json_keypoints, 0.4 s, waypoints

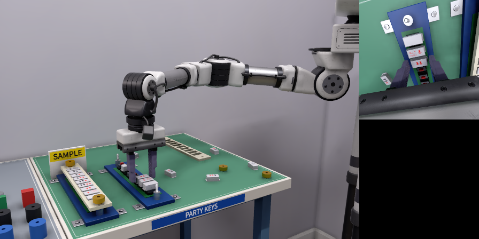R 648 486 862, 1 0 -100, 58 81 0, 43. Base. Camera 239 1177 1186, 39 -89 -22, -92 -40 -1
{"arm": {"points": [647.0, 486.8, 982.0, 629.5, 460.7, 862.0, 666.2, 511.8, 862.0]}, "base": [0.0, 0.0, 0.000]}

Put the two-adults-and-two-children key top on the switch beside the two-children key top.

{"arm": {"points": [639.0, 441.0, 1005.5, 625.2, 411.6, 885.4, 653.2, 471.3, 885.6]}, "base": [0.0, -0.2, 0.000]}
